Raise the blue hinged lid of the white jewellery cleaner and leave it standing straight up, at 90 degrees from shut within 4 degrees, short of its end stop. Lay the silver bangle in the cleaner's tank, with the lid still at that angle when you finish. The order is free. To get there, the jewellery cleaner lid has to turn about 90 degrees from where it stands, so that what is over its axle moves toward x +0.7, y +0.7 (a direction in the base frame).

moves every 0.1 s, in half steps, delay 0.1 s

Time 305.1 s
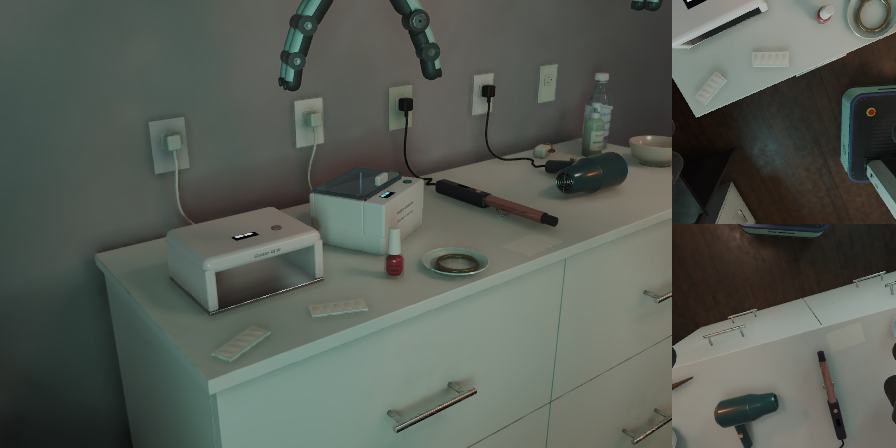C520 R637506509500600500403500476152t500408677i515590678m485590678e709442456 L508523458500600500597500524152t500592677i515409678m485409678e569442394

hold
L501504509501498502500t500496500i500504500m500504500
L505512521502496503500t500493500i500508500m500508500
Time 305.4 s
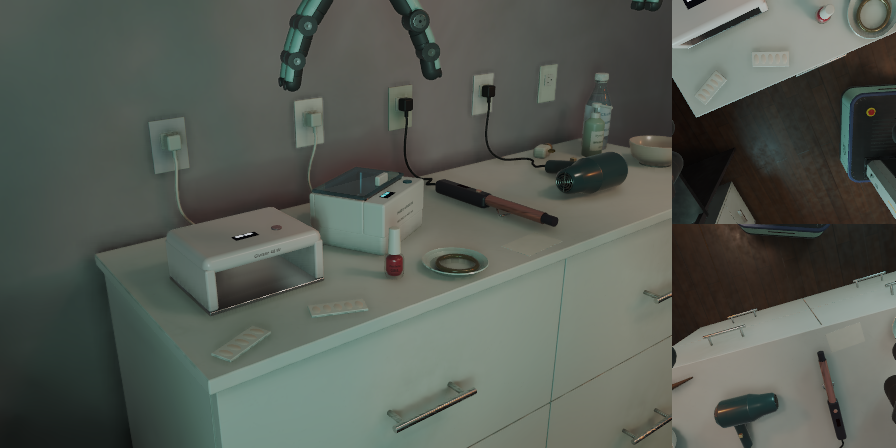C520 R637506509500600500403500476152t500408677i515590678m485590678e709442456 L508523458500600500597500524152t500592677i515410678m485410678e569442394

L509522540506492505500t500490500i500510500m500510500
L513532557507488507500t500490500i500510500m500510500
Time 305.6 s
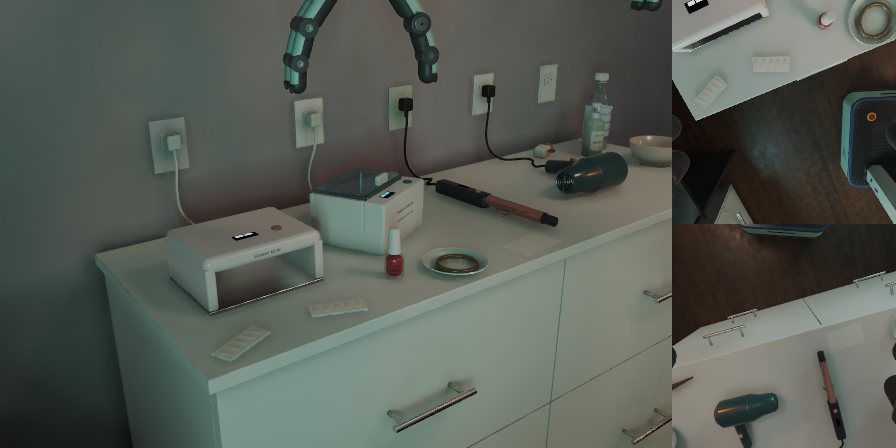C520 R637506508500600500403500476152t500408677i515590678m485590678e709442456 L508524460499600501597501526147t500586677i515416678m485416678e569442395

L516542574511484509500t500491500i500510500m500510500
L517548586512482511500t500493500i500510500m500510500
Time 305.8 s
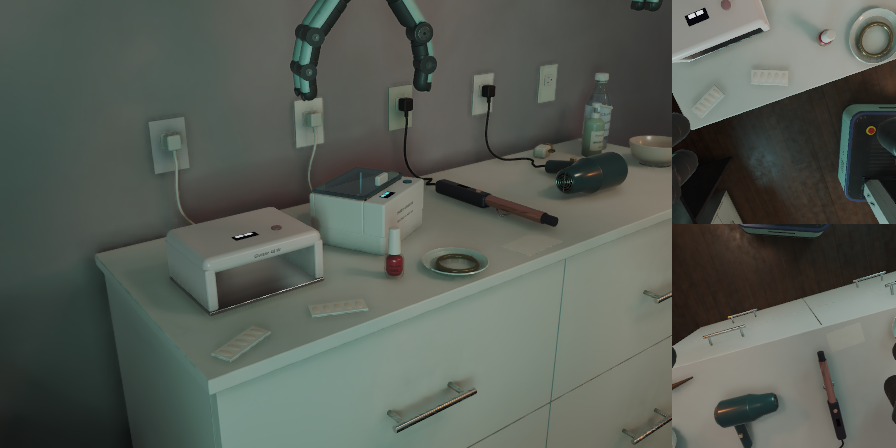C520 R637506508500600500403500476152t500408677i515590678m485590678e708442456 L510528467496600504595503531134t500579677i515423678m485423678e569443396

L520552591514482512500t500494500i500510500m500510500
L521552593514482512500t500494500i500510500m500510500
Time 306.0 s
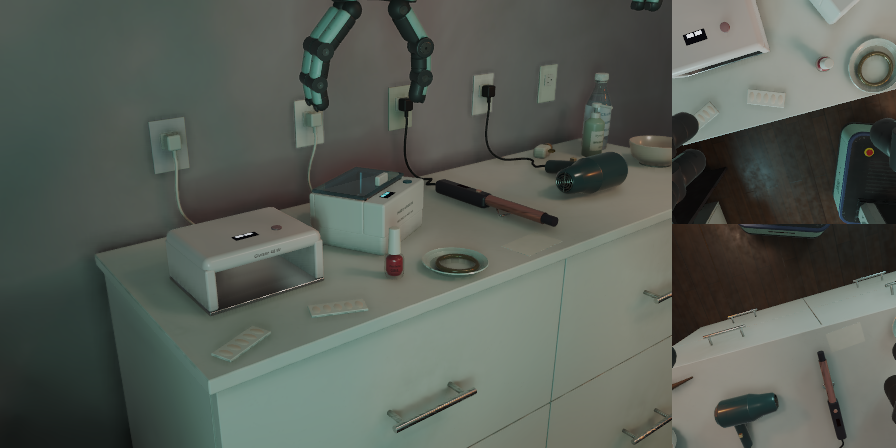C520 R637506509500600500403500476152t500408677i515590678m485590678e709442456 L511534476492599508593505537123t500575677i515429678m485429678e568444400

L521552593514482512500t500493500i500511500m500511500
L520552594514480512500t500493500i500511500m500511500
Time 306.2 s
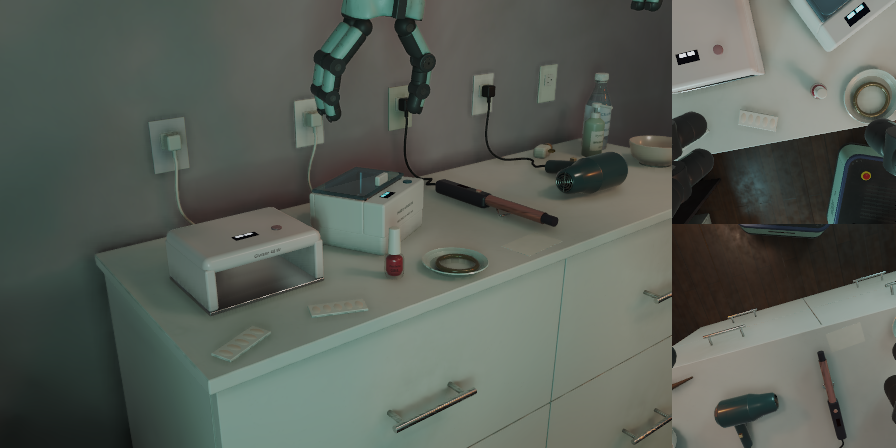C520 R637506509500600500403500476152t500408677i515590678m485590678e709442456 L513539486487598511590507544113t500571677i515435678m485435678e568445405

L520552594516480513500t500492500i500510500m500510500
L520552594516482513500t500492500i500504500m500504500
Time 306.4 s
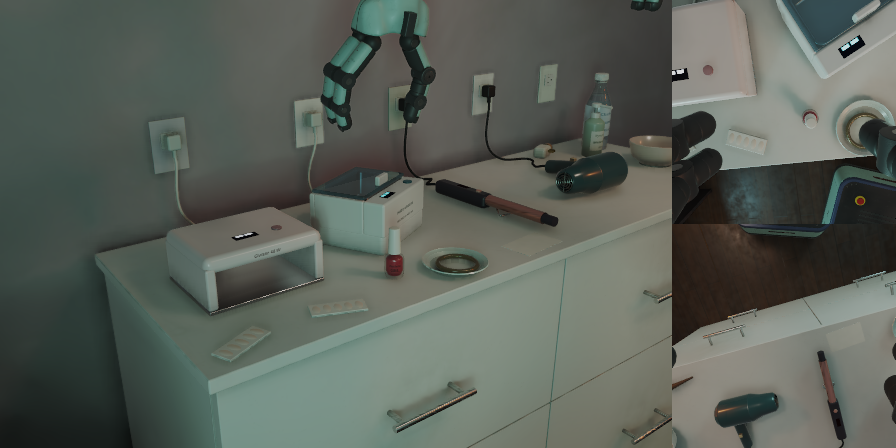C520 R637506509500600500403500476152t500408677i515590678m485590678e709442456 L515545496482597514586509550102t500566677i515442678m485442678e567447410

L520552594515482514500t500492500i500503500m500503500
L520554594514480512500t500496500i500500499m500500499
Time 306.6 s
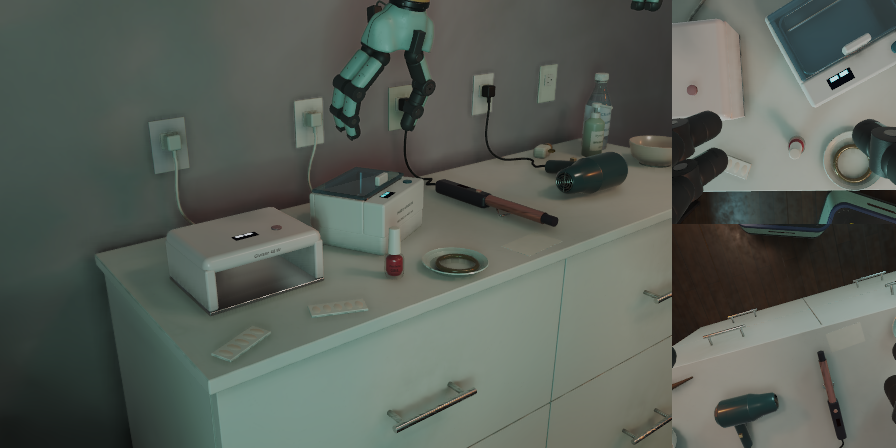C520 R637506508500600500403500476152t500408677i515590678m485590678e709442456 L517550506476595518582510556094t500561677i515445678m485445678e568449417

L520554594514480512500i500506500m500506500
L519554592515482514500t500501499i500501500m500501500
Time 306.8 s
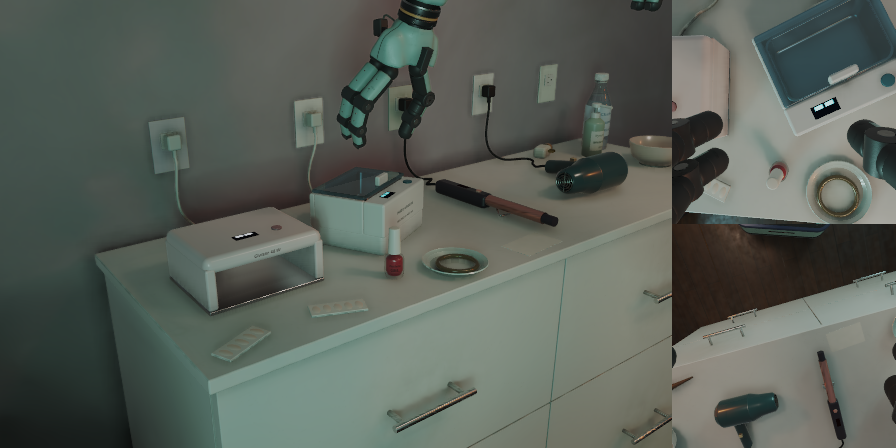C520 R637506509500600500403500476152t500408677i515590678m485590678e709442456 L519556516471594520577510563090t500559677i515446678m485446678e569452425

L517554583514484512500t500498499
L515552570512484511500t500497500i500501500m500501500e523538567
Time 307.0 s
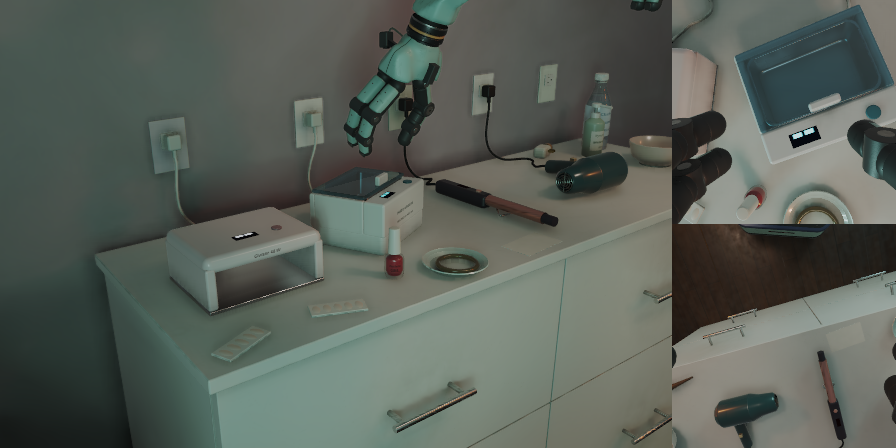C520 R637506509500600500403500476152t500408677i515590678m485590678e709442456 L521561525466591522573511568088t500559677i515448678m485448678e572456434

L511544554510488510500t500490500i500507500m500507500
L507532537507492507500t500498500i500499500m500499500
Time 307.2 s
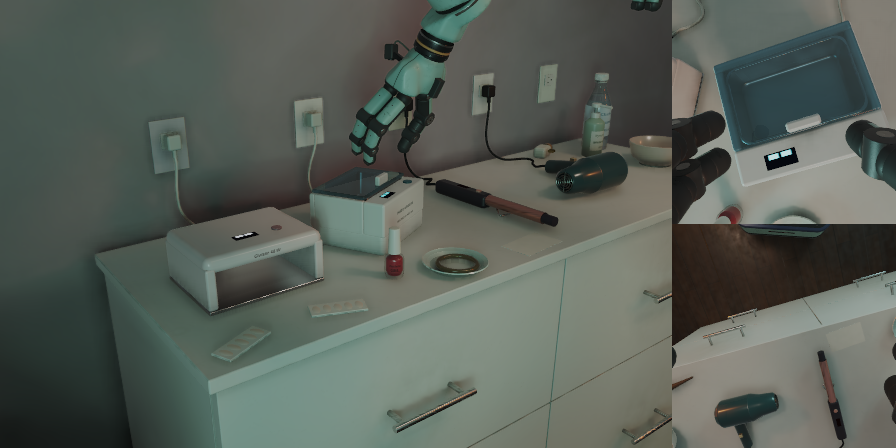C520 R637506509500600500403500476152t500408677i515590678m485590678e709442456 L522567532462589524568510572086t500556677i515448678m485448678e574460441

L504518519505494504500t500499500
L501508509t500502500i500496500m500496500
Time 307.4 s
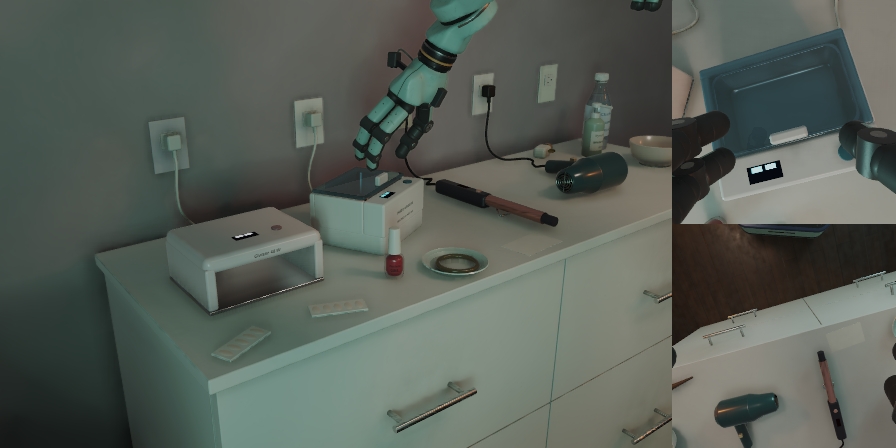C520 R637506509500600500403500476152t500408677i515590678m485590678e709442456 L523570535459588524566510574081t500553677i515450678m485450678e576463445

hold
hold
